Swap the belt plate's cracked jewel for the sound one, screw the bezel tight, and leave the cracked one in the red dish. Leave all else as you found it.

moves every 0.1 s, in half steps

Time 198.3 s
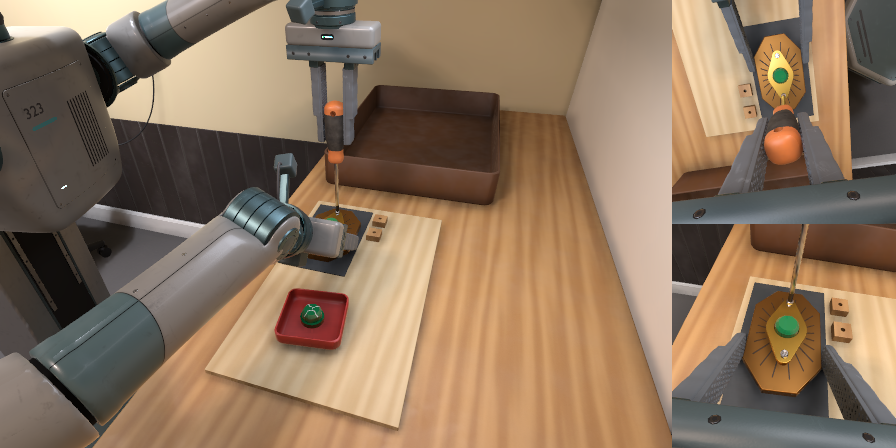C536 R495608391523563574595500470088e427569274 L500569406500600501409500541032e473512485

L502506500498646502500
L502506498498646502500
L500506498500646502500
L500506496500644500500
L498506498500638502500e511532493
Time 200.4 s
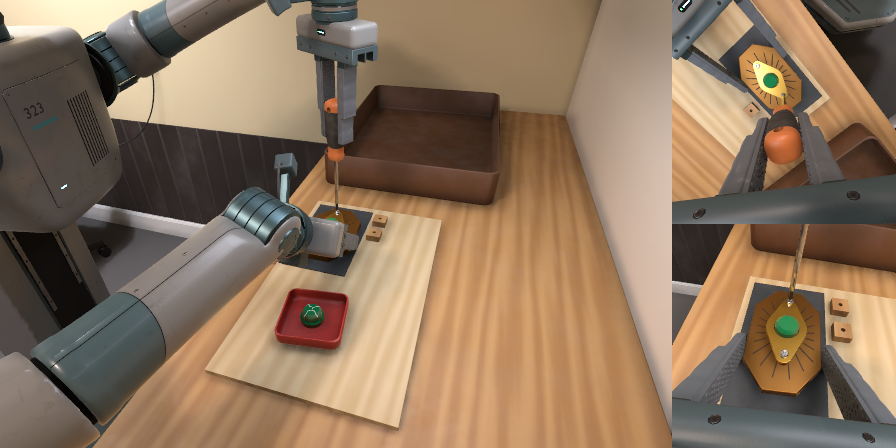C536 R495608391523563574596500471088e427569274 L500568406500600500428500570032e471509485

L494496503500358500500
L494496503500362500500
L494496501500364498500
L494498501500362498500
L494498499500358500500
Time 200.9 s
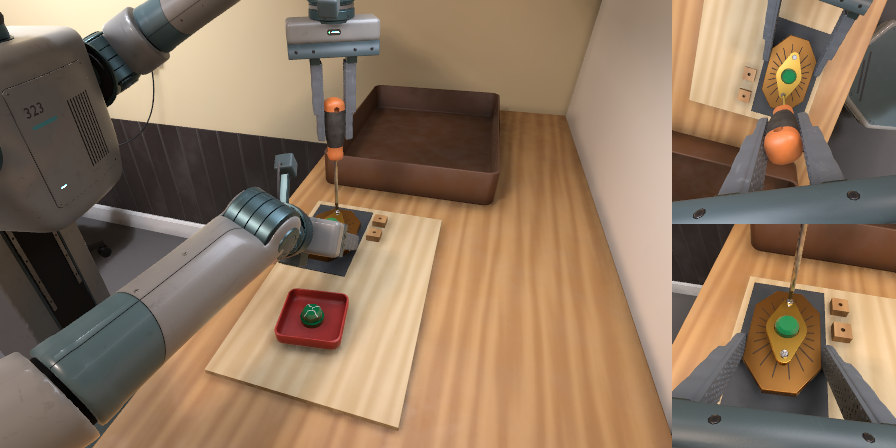C536 R495608391523563574596500471088e427569274 L499568406500600500403500477032e468502485

L494498499500356500500
L494498499500356500500
L496498498500356498500
L496498498500356498500e474458480
L498496498500356498500
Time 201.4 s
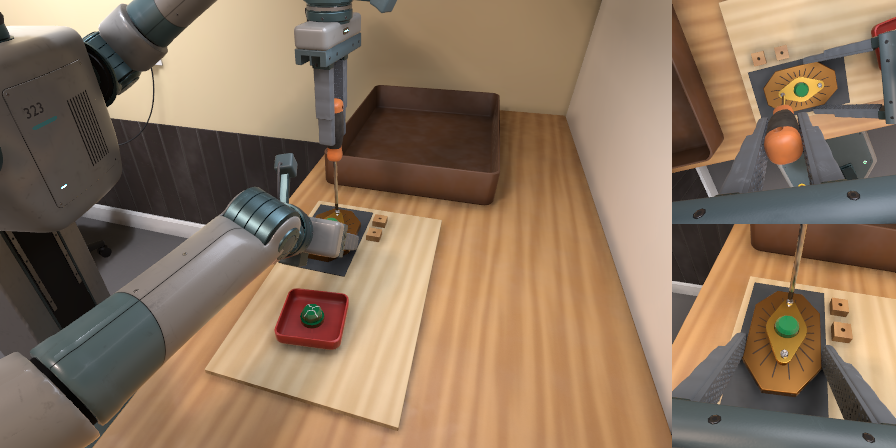C536 R495608391523563574596500470088e427569274 L498568405500600500471500404032e463494483

L498496498500356500500
L500498498500356500500e469458469
L502498498500354500500
L502496498500354498500
L502496500500356498500
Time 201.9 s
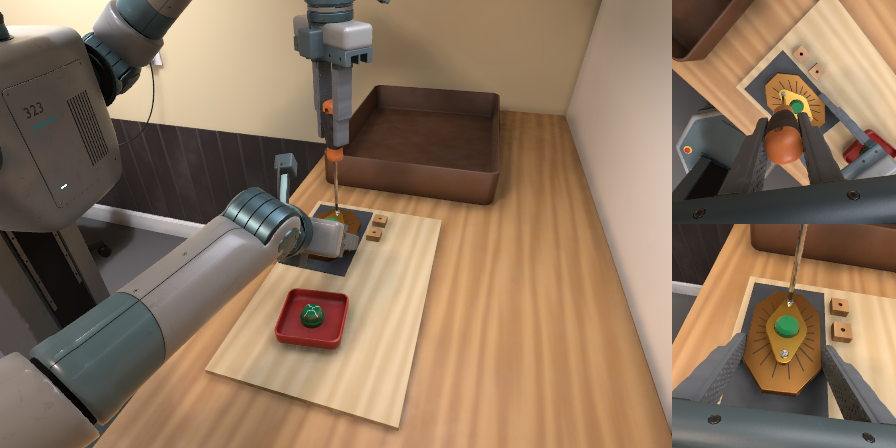C536 R495608391523563574596500470088e427569274 L499568404500600500568500427032e456485477

L502498500500356498500
L504502502500372500500
L502508502500416500500
L500512502500476500500
L496510502500546500500
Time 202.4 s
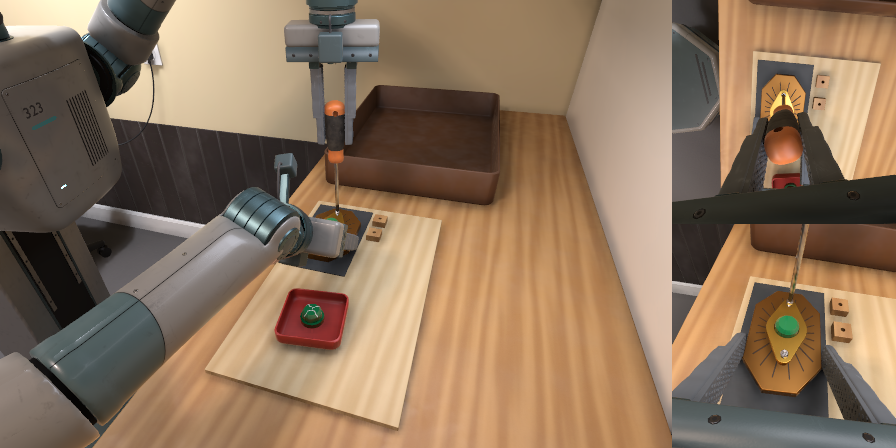C536 R495608391523563574596500470088e427569274 L499569404500600500600500493032e451479471

L494506501500598500500
L494506503498630500500e539542534
L495504506498642502500
L495504506498646502500
L495504506498646502500
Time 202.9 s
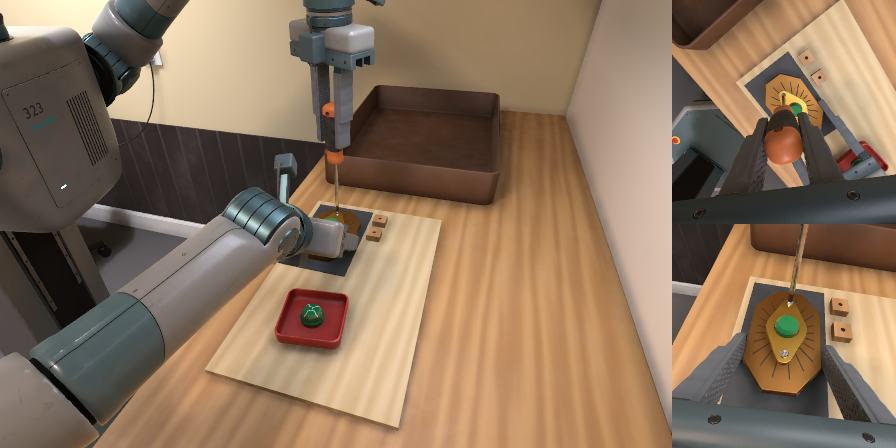C536 R495608391523563574596500470088e427569274 L498569404500600501562501422032e457486477

L497504508498646502500
L497504508498646502500e538552529
L499504508498648502500e536552525
L499504508498648502500e534552521
L499504506498648502500e532554519
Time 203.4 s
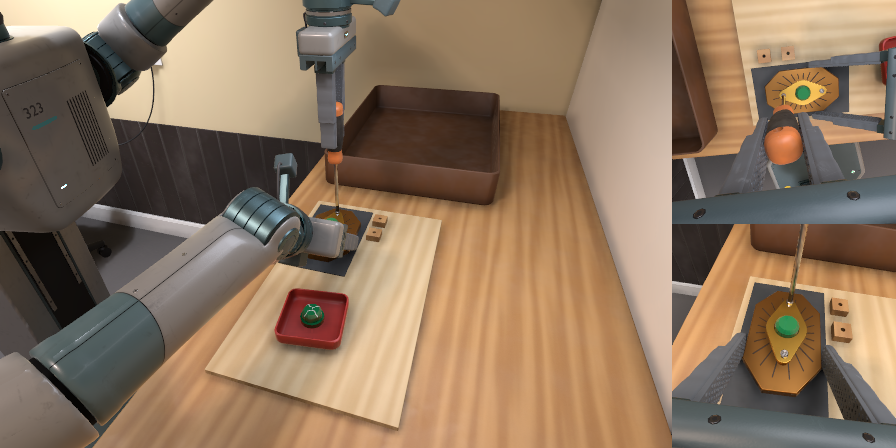C536 R495608391523563574595500470088e427569274 L498569405500600501463501407032e464495483

L501504506498646502500
L501504506498646502500
L502504504498646502500
L502504504498642502500e521540508
L502504502498638502500e516530503
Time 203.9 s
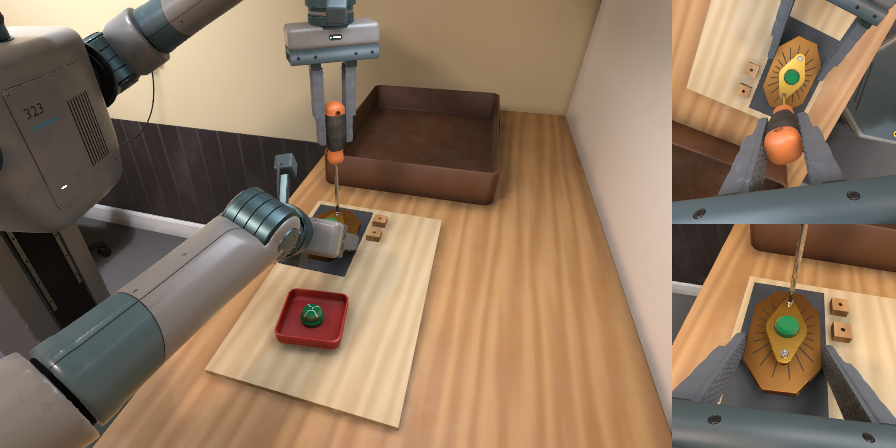C536 R495608391523563574595500470088e427569274 L499569406500600501401501484032e469504485

L502504502500640502500
L502504500500644502500
L502504500500646502500
L502504500498646502500e520544500
L502504500498646502500
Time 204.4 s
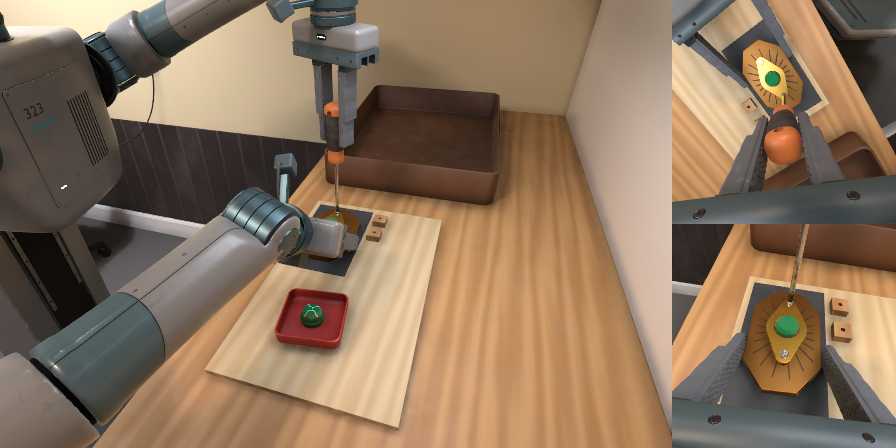C536 R495608391523563574595500470088e427569274 L500569405500600501434500575032e472510485

L500504498498646502500
L500504498500646502500
L498504498500636500500e515534493
L498504500500596500500
L498504500500552500500
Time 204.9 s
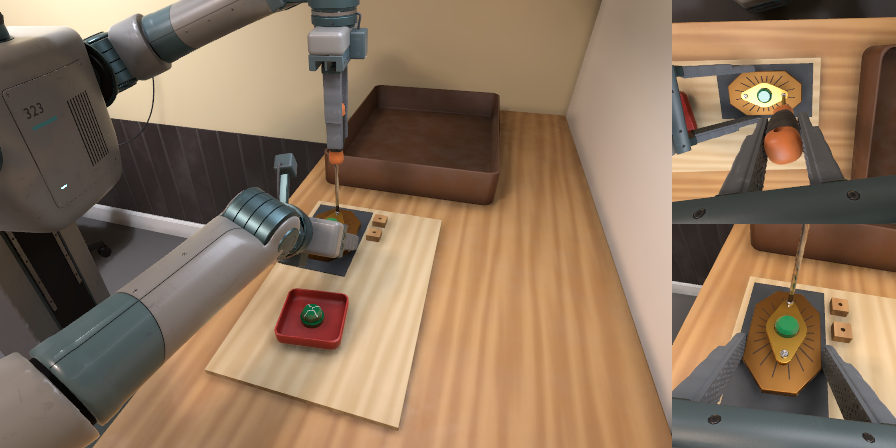C536 R495608391523563574595500470088e427569274 L500569405501600500524499597032e475516484

hold
hold
hold
L500504504498502500500
L500496504
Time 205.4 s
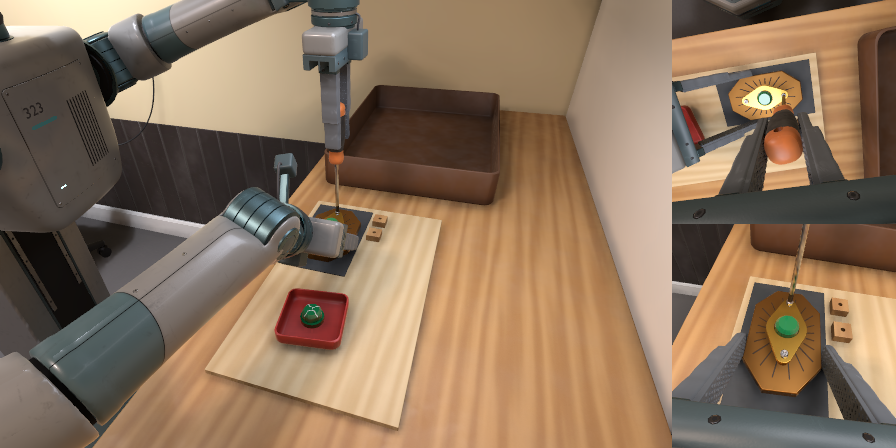C536 R495608391523563574595500470088e427569274 L500569405500600500532499595032e475517484

L500488504498494500500
L498488504500456500500
L498488504500410500500
L497494506500376500500e488472501
L497496508500362500500
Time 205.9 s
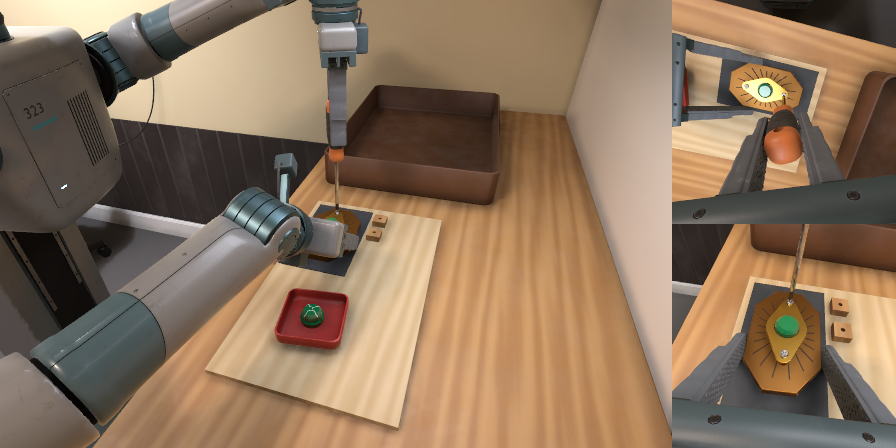C536 R495608391523563574596500470088e427569274 L500568405500600500483500598032e474514484

L495496508498356500500
L495496508498356500500
L495498506500356500500e486468501
L494498503500356500500
L494498503500354500500
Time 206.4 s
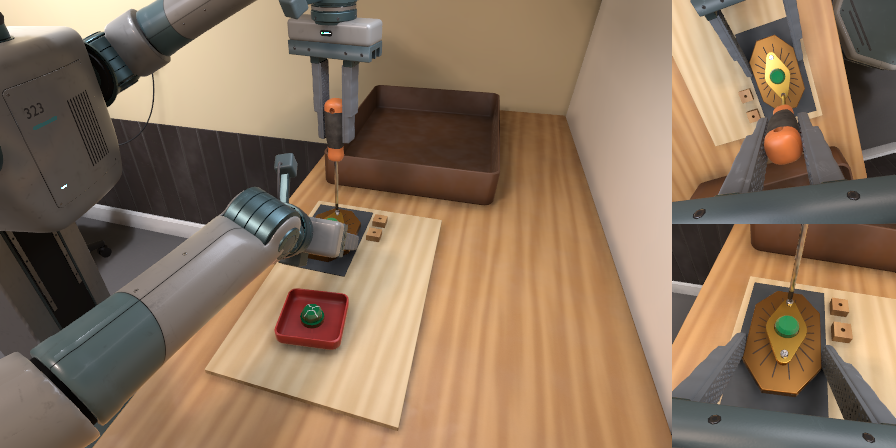C536 R495608391523563574596500470088e427569274 L500568406500600500406500535032e470507485

L492496501500354500500e480460494
L494496501500356500500e479460492
L494496499500356498500
L494498499500356498500
L494498499500356498500e475460484
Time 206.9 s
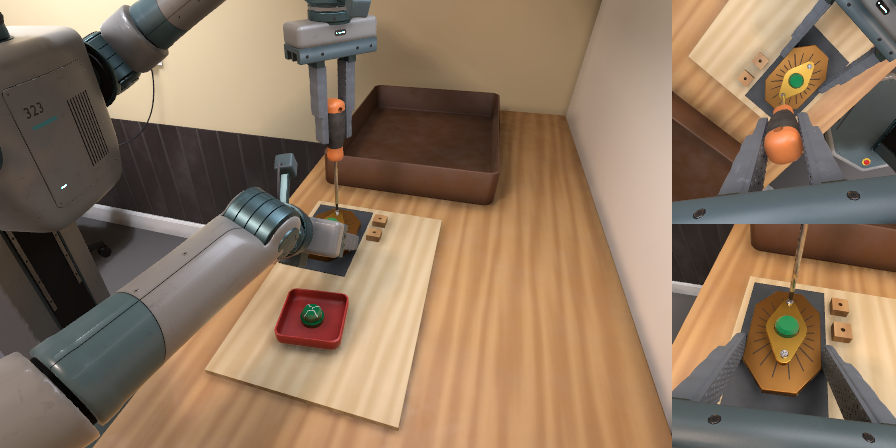C536 R495608391523563574596500470088e427569274 L499568405500600500423500436032e466498484

L494498499500356500500
L496496498500354500500
L498498498500354500500e470458473
L498498498500354498500
L500496498500356498500
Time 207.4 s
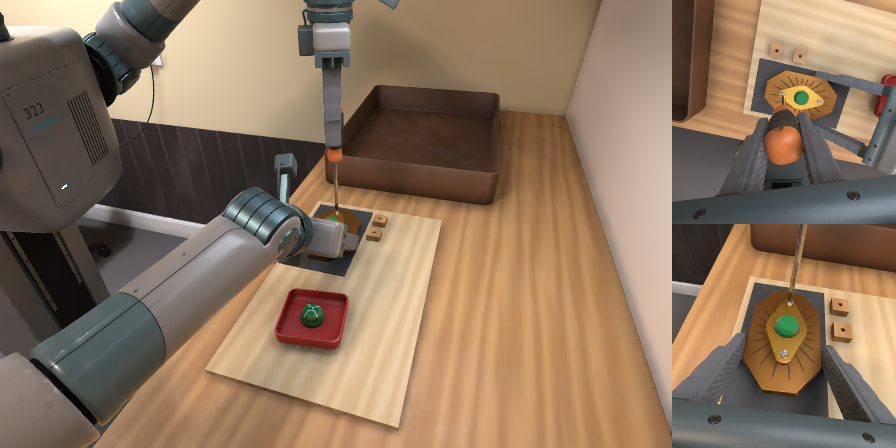C536 R495608391523563574596500470088e427569274 L498568405500600500517500401032e459489480

L500496498500356498500
L502496498500356500500
L502498498500356500500e464462457
L502498500500356500500
L502500502500364498500
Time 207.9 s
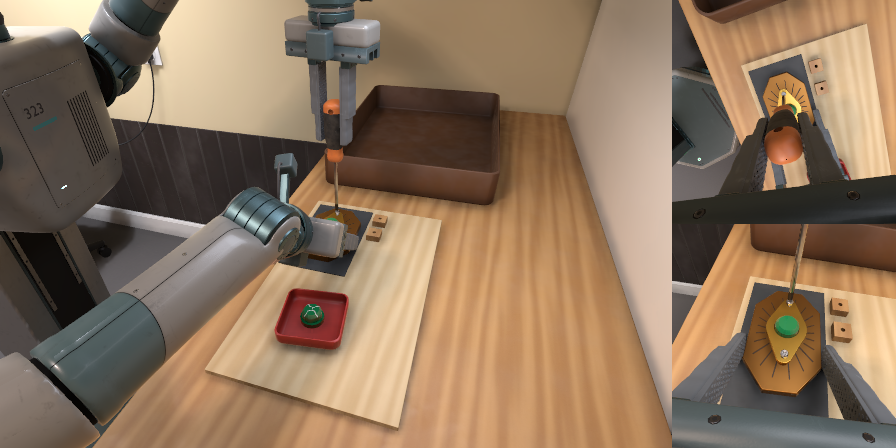C536 R495608391523563574596500470088e427569274 L499568404500600500593500464032e452480472

L502506502500402498500
L500512502500454500500
L500510502500526500500e530528519
L496508502500584500500e549546539
L496506504498624500500e554554549
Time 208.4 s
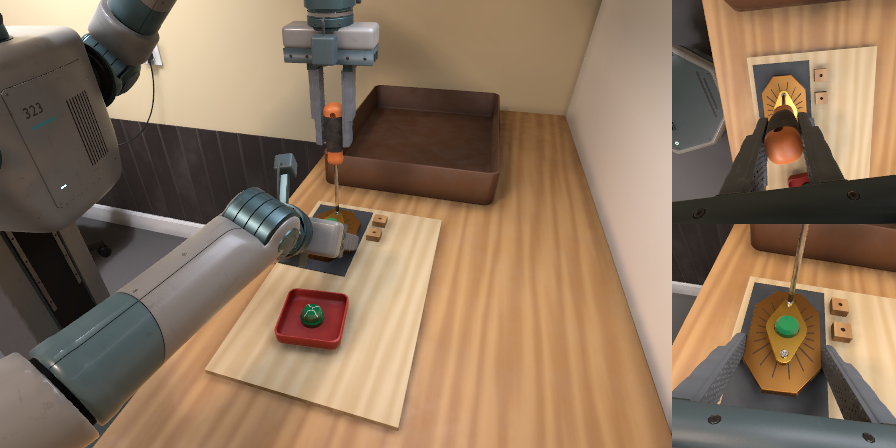C536 R495608391523563574595500470088e427569275 L499569404500600501595500467032e451480471

L495504506498640502500
L495504506498644502500
L495504506498646502500
L497504508498646502500
L497504508498648502500
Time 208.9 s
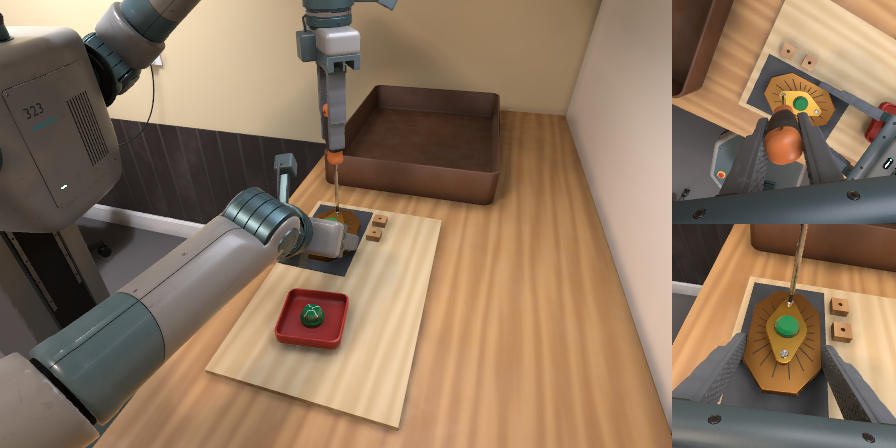C536 R495608391523563574595500470088e427569274 L498569404500600501521501402032e460489479

L497504508498648502500e536552527
L499504508498648502500e532550523
L499504506498646502500e530550519
L501504506498646502500
L501504506498646502500
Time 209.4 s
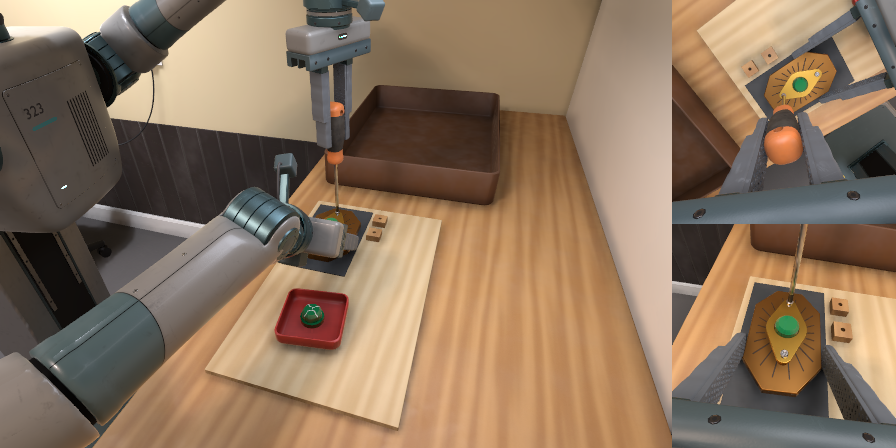C536 R495608391523563574595500470088e427569274 L499569405500600501426501433032e466498484

L501504506498646502500
L502504504498644502500e523542508
L502504502500640502500e518534504
L502504502500640502500
L502504500500642502500e518538500
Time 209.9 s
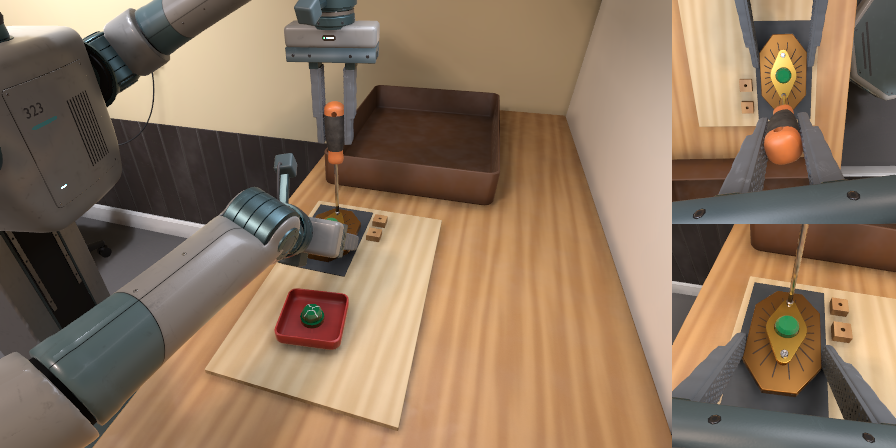C536 R495608391523563574595500470088e427569274 L499569406501600501404500527032e470506485

L502504500498644502500
L502504500498646502500
L502504498498646502500
L502504498500646502500e516540495
L500504498500646502500
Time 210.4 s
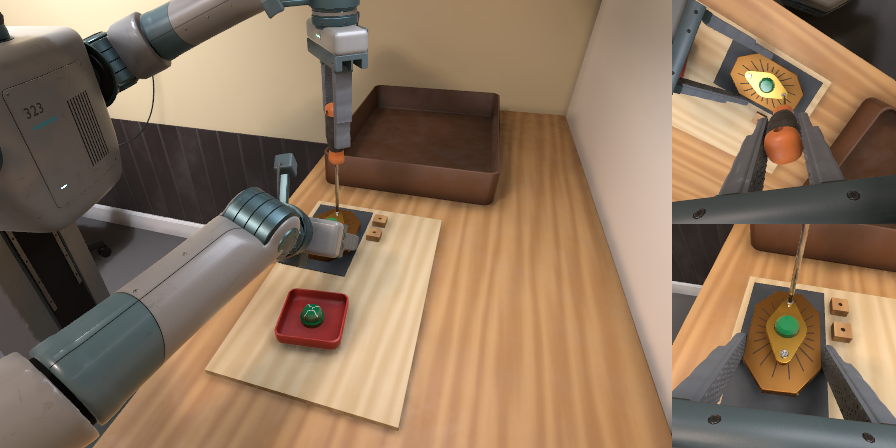C536 R495608391523563574595500470088e427569274 L500569405500600501474500597032e473513485

L498504498500644500500
L498504500498610500500
L498504500498564500500
L500504502500528502500
hold
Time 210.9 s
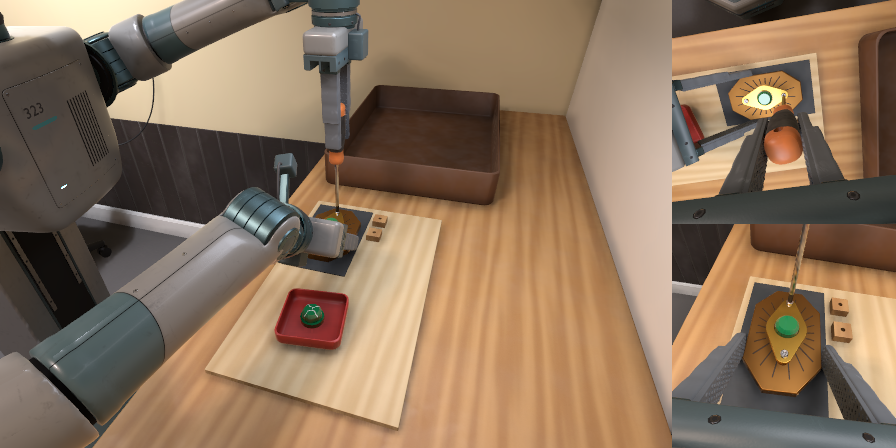C536 R495608391523563574595500470088e427569274 L500569405500600500532500595032e475517484

L498504502500504500500
hold
hold
hold
L500496502
L500488502500494500500
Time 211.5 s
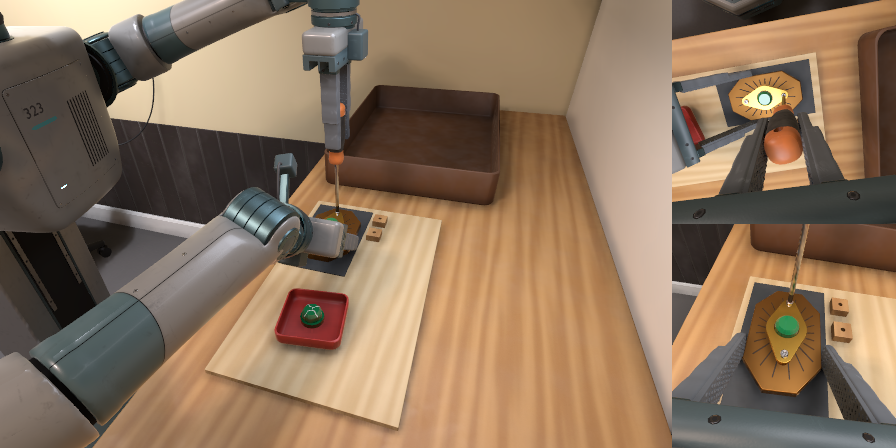C536 R495608391523563574595500470088e427569274 L500569405500600500532500595032e475517484

L498486504500454500500e494484499
L497488506498410500500e490472503
L497494508498376500500
L497496508498362500500
L495498508500356500500
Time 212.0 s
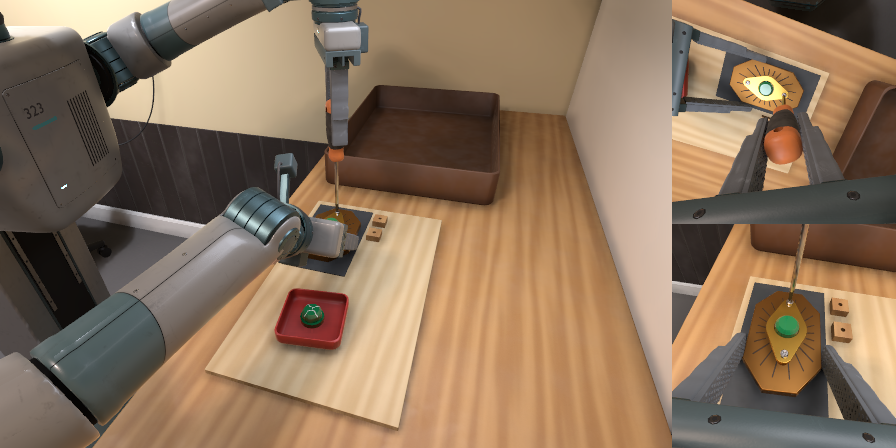C536 R495608391523563574596500470088e427569274 L500568405500600500473500596032e473512485

L495496506500356500500
L495498506500356500500e484466499
L494496503500356500500
L494498503500356500500
L494496501498354500500
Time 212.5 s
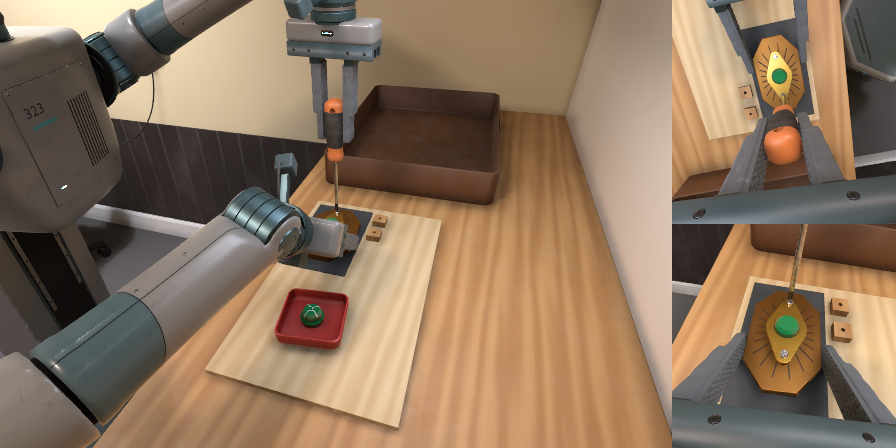C536 R495608391523563574596500470088e427569274 L499568406500600500403500525032e469505485

L494498501498354500500e480462494
L494498501500356498500
L494498499500356500500
L494498499500356500500
L494496497500356500500e474458480
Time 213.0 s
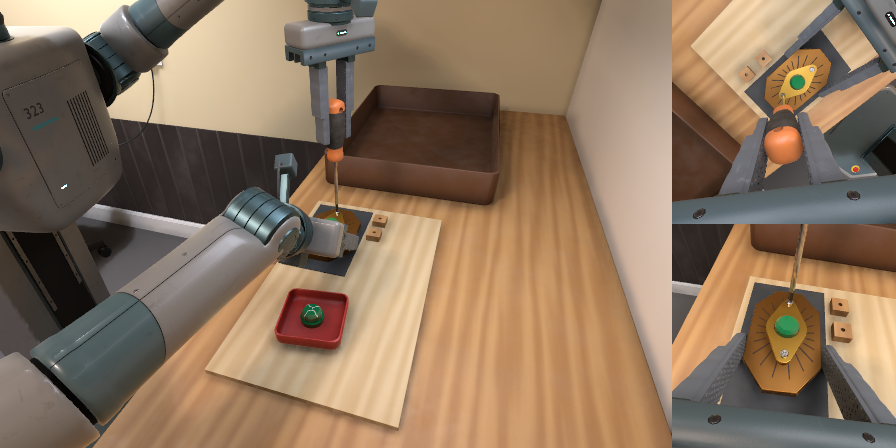C536 R495608391523563574596500470088e427569274 L499568405500600500430500429032e465497484

L496496498500356500500
L496496498500354498500
L498498498500354498500
L500498498500356500500e469458465
L502498498500356500500
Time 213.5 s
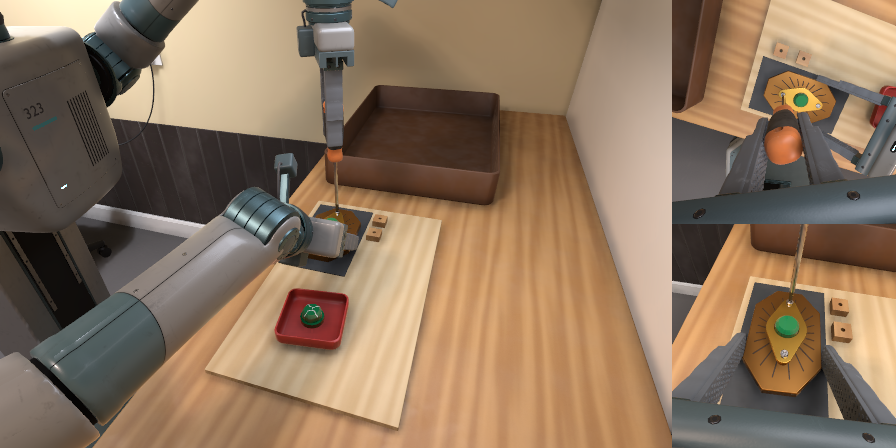C536 R495608391523563574596500470088e427569274 L498568404500600500527500404032e458487479

L502496498500356500500
L502496500500354500500
L502498500500356500500
L502500502500364500500
L502506502500402500500
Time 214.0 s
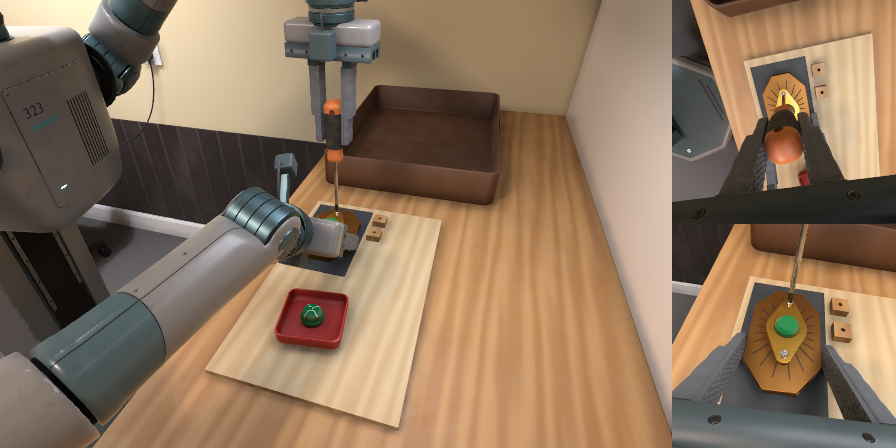C536 R495608391523563574596500470088e427569274 L499568404500600500596500474032e451479471

L500512502500454498500
L498512502500526500500e527526514
L496508502500586500500e545544534
L496506504500624502500
L495504506498638502500
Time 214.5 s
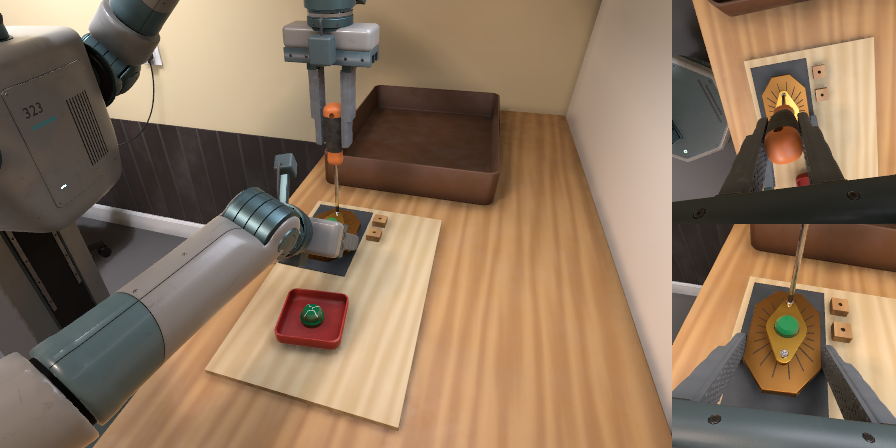C536 R495608391523563574595500470088e427569274 L499569404500600501591500458032e453482473

L495504506498644502500
L495504506498646502500
L497504508498648502500
L497504508498648502500
L497504508498646502500e534552527
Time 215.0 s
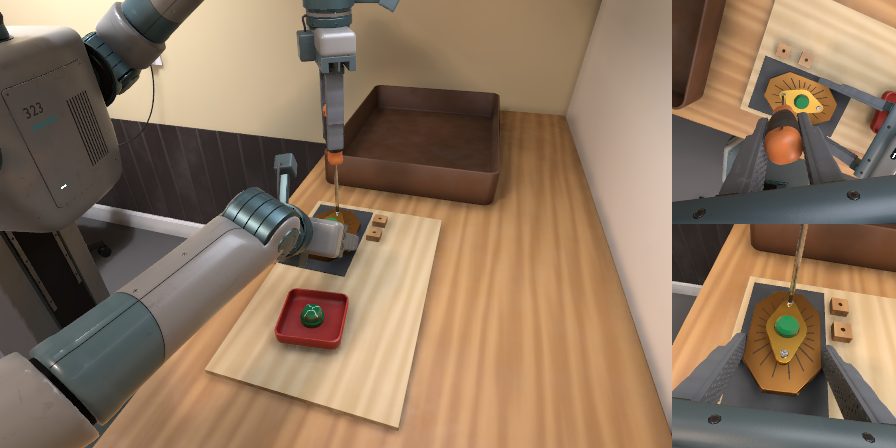C536 R495608391523563574595500470088e427569274 L498569405500600501510501401032e462492481

L499504508498646502500e532550523
L499504506498646502500e530550519
L501504506498648502500
L501504506498648502500
L501504506498646502500
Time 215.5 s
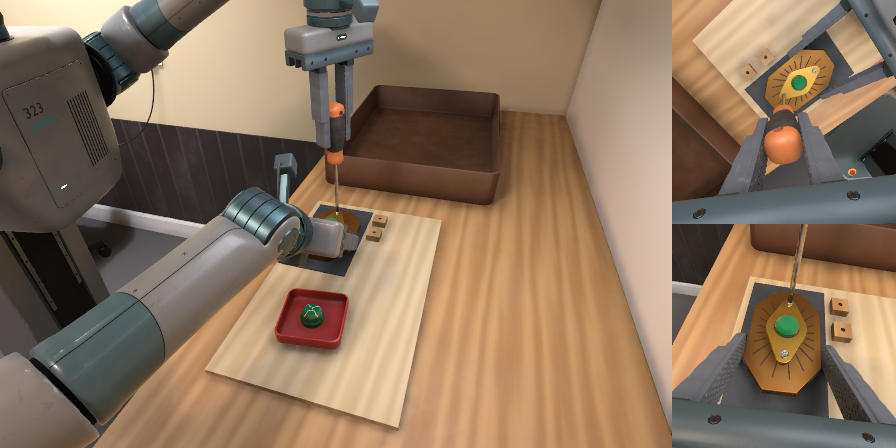C536 R495608391523563574595500470088e427569274 L499569406500600501419501441032e467500484

L502504504498642502500e523544508
L502504502498638502500e516532503
L504504502500640502500
L502504500500642502500
L502504500500646502500e520542500
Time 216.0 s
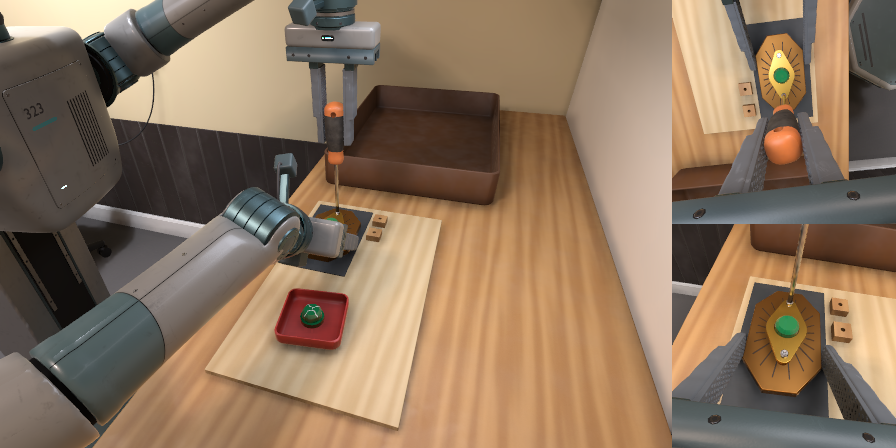C536 R495608391523563574595500470088e427569274 L500569406500600501407500537032e470507485

L502504500498646502500
L502504500498646502500
L500504498500646502500
L500504498500648502500e515536493
L498504498500644502500
